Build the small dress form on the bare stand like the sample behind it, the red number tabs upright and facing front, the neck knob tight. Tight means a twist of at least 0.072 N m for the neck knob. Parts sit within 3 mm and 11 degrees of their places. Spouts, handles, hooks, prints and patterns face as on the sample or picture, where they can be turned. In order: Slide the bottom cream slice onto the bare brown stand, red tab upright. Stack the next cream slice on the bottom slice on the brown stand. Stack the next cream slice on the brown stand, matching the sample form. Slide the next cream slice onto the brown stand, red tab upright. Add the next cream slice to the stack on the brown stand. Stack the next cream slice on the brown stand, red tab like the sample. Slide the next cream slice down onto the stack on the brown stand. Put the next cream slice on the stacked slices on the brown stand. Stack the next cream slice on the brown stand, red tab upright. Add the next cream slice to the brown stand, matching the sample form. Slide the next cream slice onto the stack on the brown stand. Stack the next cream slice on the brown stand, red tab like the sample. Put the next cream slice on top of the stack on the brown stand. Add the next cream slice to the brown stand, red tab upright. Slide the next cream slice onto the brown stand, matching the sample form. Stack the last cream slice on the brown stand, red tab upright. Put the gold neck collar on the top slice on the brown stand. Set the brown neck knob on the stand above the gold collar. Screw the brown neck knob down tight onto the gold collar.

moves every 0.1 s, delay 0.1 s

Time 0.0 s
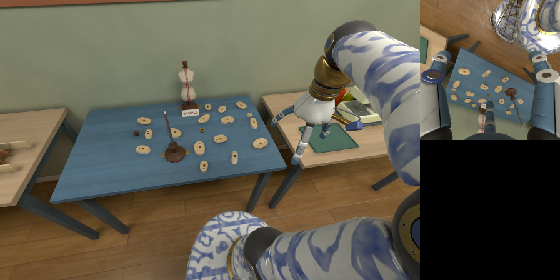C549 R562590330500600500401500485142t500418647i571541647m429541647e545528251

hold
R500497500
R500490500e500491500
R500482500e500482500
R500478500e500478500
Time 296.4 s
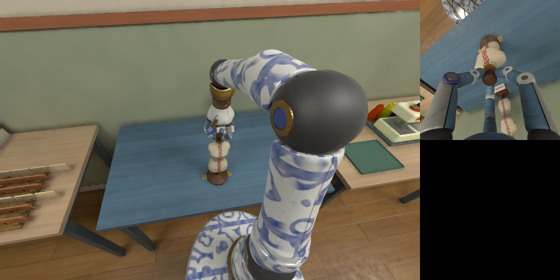C549 R508620360500600500449500586022t500481646i516509646m483510645e529530287

R500499500500555500500t500511495i486491492m513493493
R500499500500555500500t500512494i484490490m515492492
R500499500500555500500t500514493i482489489m517491491
R501499500500550500500t500515493i481489488m517490490
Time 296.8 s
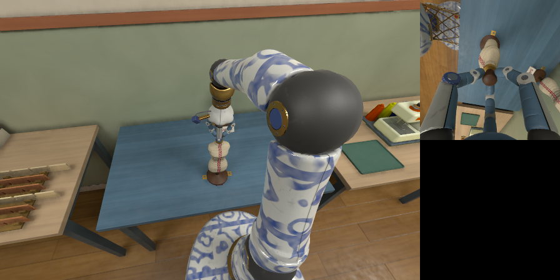C549 R508620361500600500530500596022t500481645i516509646m484510645e528530287

R501499500500532500500
hold
Rt500512494i484491490m514491492
Rt500510496i487493493m511493495
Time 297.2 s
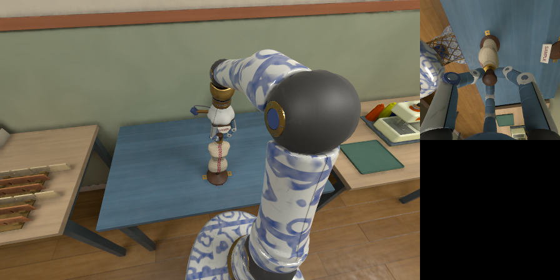C549 R509620361500600500555500584022t500481646i517509646m484510645e528530287

Rm511493494
hold
hold
R500498500
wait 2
R501498500501524500500
R501498500501547500500
R500499500500555500500t500511494i485492492
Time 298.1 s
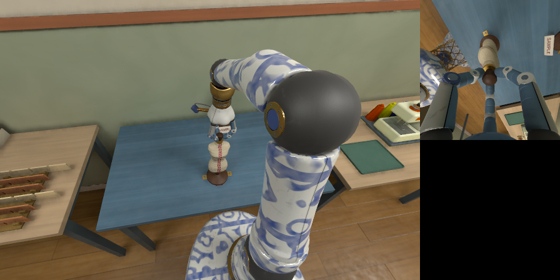C549 R509620361500600500580500560022t500480646i517508646m484510645e527530286

R500499500500554500500t500513494i483491491m513491492
R500498500500555500500t500511495i484495493m510490494
R500498501501552500500t500512494i479497491m509486493
R501498501500533500500t500514493i475500489m507481492
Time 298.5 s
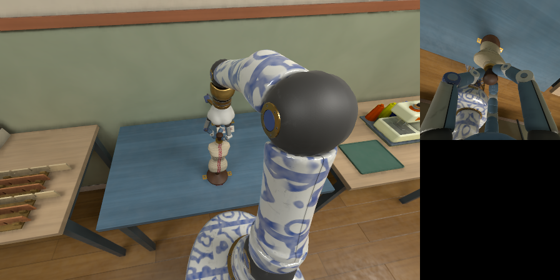C549 R508620360500600500599500484022t500481645i519500645m490516644e526530286

R501498500t501514493i474503489m506477491
Rt501514493i475506490m506475491
R501498500501501500500t501514493i474507490m505474491
Rt501514493i474508489m504473490
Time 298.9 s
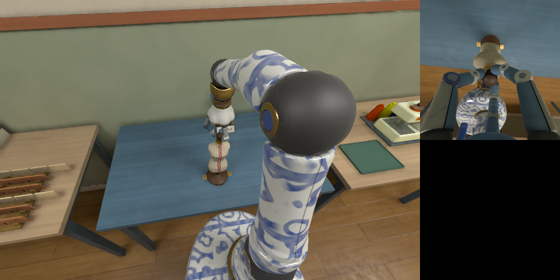C549 R508620360500600500597500475021t500482645i518500645m490516644e526530286

hold
Rt501511495i479505492m506480493
Rt500504498i494500498m503495498
Rt500499500i501500500m500501500
Rt500499500i501501500m499500500
Rt500498500i501502500m497500500
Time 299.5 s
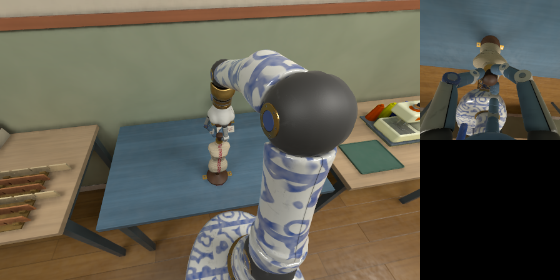C549 R509620361500600500597501475024t500480645i520499645m490518644e526530286

Rt500498500i501503500m497500500
Rt500495500i505506501m493501501
Rt500489500i508511501m488501501
Rt500491501i507512501m488500502
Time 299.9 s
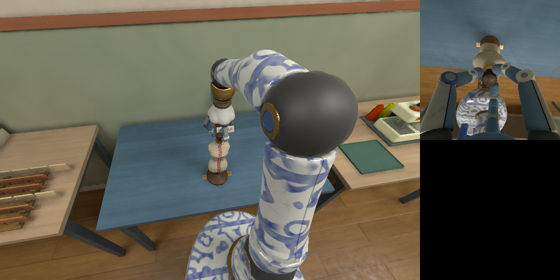C549 R509619361500600500597500474031t500476646i522503646m485518645e526530286

Ri504510501m490499502
Rm494498501
Ri501503500
hold
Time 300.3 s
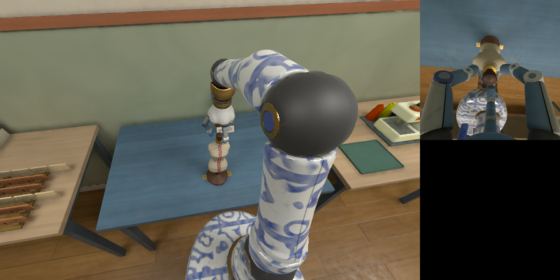C549 R509619361500600500597500474047t500468647i527514647m474517647e526530286

Ri500501500
R500498500
R500491500
R500482498
R502473491
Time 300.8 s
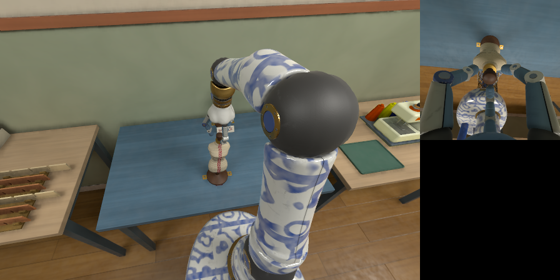C549 R509617360500600500597500474048t500468647i528516647m473516647e527529284

R504469483
R507471472
R508478466
R507484470
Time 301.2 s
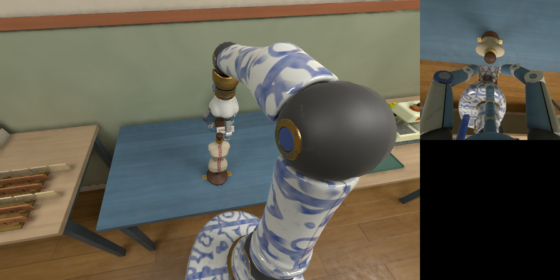C549 R511605351499600501597501474048t500468647i528516647m473516647e530527271

R505490478
R503495489
R501498497
hold
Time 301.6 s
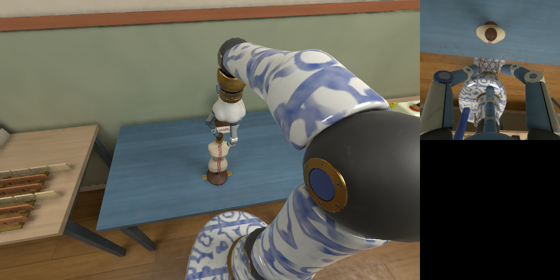C549 R513601343499600501597501474048t500468647i528516647m473516647e531526265

hold
hold
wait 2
R499501500
hold
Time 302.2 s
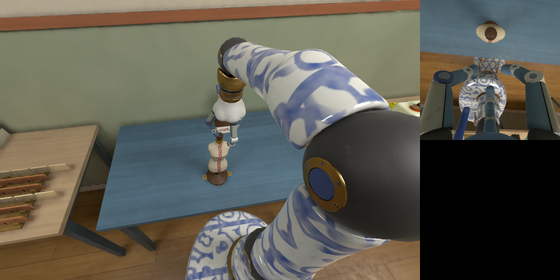C549 R512601343500600500597501474048t500468647i528516647m473516647e531526265

R500500500
hold
hold
hold
